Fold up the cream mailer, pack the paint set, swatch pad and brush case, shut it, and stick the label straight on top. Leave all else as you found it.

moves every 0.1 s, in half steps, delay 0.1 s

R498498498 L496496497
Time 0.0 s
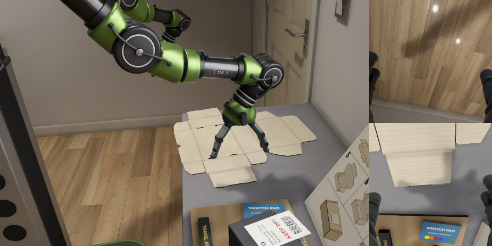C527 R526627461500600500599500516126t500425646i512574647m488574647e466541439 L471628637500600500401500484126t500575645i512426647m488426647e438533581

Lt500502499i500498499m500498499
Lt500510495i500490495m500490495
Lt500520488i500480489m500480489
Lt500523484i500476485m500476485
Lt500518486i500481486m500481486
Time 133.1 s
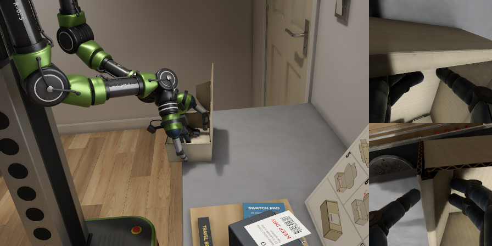C527 R487644488525597504507494600035t500480645i512533647m488530647e404565460 L500646529548587487588452501014t500516646i512485646m488484647e393565574

R500490496t500505500
R500490496t500505500
R500490496t500505500i500499499
R500490494t500505500
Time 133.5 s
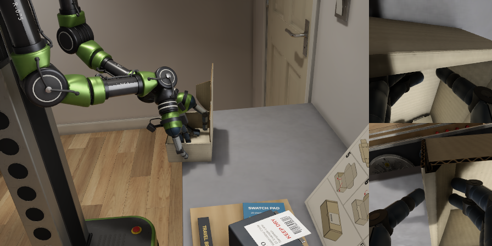C527 R487642488525597504507494600029t500486645i512534647m488531647e403565460 L500646529548587487588452501014t500516646i512485646m488484647e393565574

R500488494t500505500
R500488494t500505498i500494499m500494499
Rt500515492i500483497m500484496
Rt500524484i500475493m500475492
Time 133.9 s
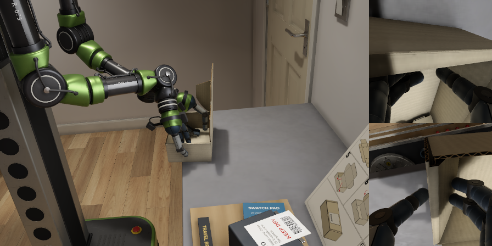C527 R487641487525597504508494600025t500490646i512534647m488531647e403565459 L500646529548587487588452501014t500516646i512485646m488484647e393565574

R500498500t500524484i500476493m500477492
Rt500524485i500479494m500478493
hold
hold
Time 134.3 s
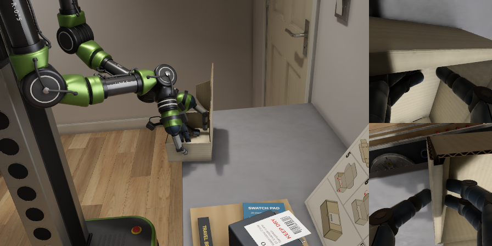C527 R487640487525597504507494600013t500495643i512525646m488523645e402565459 L500646529548587487588452501014t500516646i512485646m488484647e393565574

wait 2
R500496500
R500492500
R500490498
R500490498
L496514502
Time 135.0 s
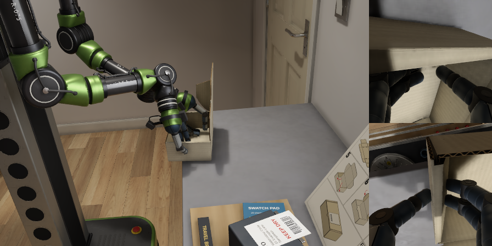C527 R487640487525597504507494600013t500495643i512526646m488523646e402565459 L500646529548587487588452501014t500516646i512485646m488484647e393565574

hold
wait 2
R498494498 L496514502
R498490498
hold
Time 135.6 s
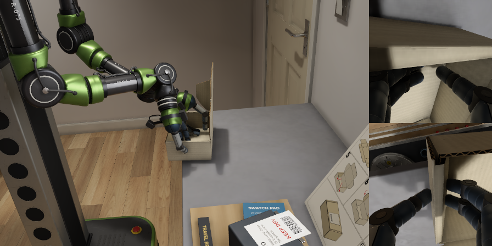C527 R487639487525597504507494600012t500495643i512526646m488524646e402565459 L500646529548587487588452501014t500516646i512485646m488484647e393565574

Rt500522486m500477491
R500496498 L496514502
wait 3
R498504498
R498512498
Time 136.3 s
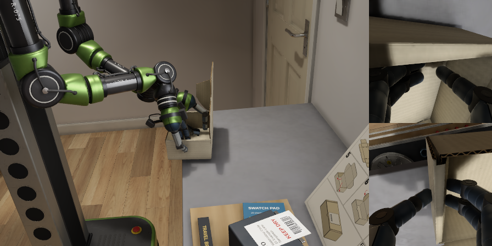C527 R487638487525597504507494600012t500496643i512526646m488524646e402565459 L500646529548587487588452501014t500516646i512485646m488484647e393565574

R500518498
R500522498
R500522500 Li500468505
R500524500
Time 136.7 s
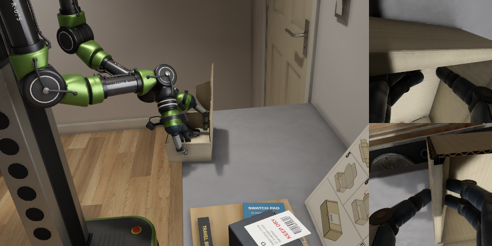C527 R487641486525597504507494600012t500495643i512526646m488523646e402565459 L501646529548587487588452501014t500516646i512485647m488484647e393565574

R500530500498502502500 L494514502
R500536500t500524484i500479493m500479493
R498544500 L496518502
R498548500 L496518502
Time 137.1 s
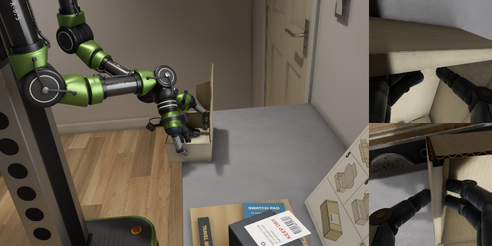C527 R487641487526597504508494599012t500495642i512525645m488523645e403565459 L500646529548586487587451501014t500516646i512485647m488484647e393565574

R498548500
R498548500
L498518502i500468505
hold
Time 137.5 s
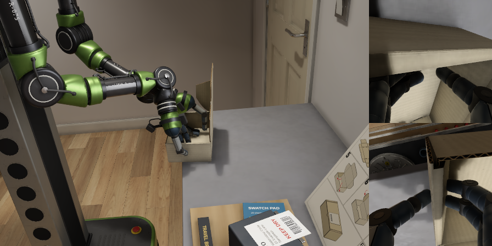C527 R487642487527596505508493599012t500495641i512526644m488524644e403565459 L500646529549586487587451501013t500516646i512486647m488484647e394565573

hold
Li500467505
R498542502
R498532502
R498524502 Li500466505
R498516502
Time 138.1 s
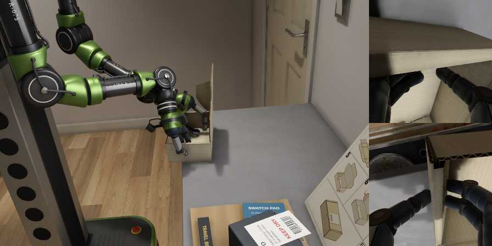C527 R487642487526596505508493599012t500495641i512526644m488523644e403565459 L500646529548587487587451501013t500516646i512486646m488484647e394565573

R498508504496500504500
R498502504500500502500
R498500504508498502500 L498514502
R500500502518496501500 Li500465505
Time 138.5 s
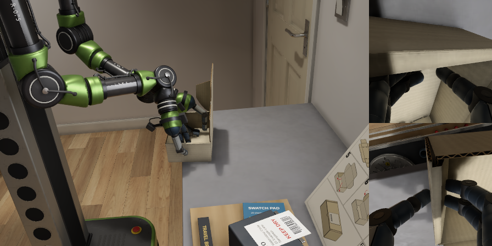C527 R487641487526597505508493599013t500494642i512525645m488523645e402565459 L500646529548587487588452501013t500516646i512486646m488484647e393565574

R500498500528492500500
R500498498534490498500 L498512502
R500498500530492496500
R502496502520494497500t500523486i500483494m500482493
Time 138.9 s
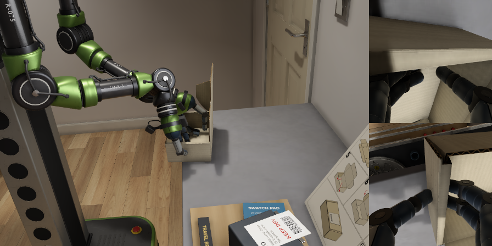C527 R486641486525595518505481598009t500496642i512522645m488521645e398565457 L500646529548587487588452501014t500516646i512485647m488484647e393565574

Rt500522487m500484494
hold
R502498506
hold
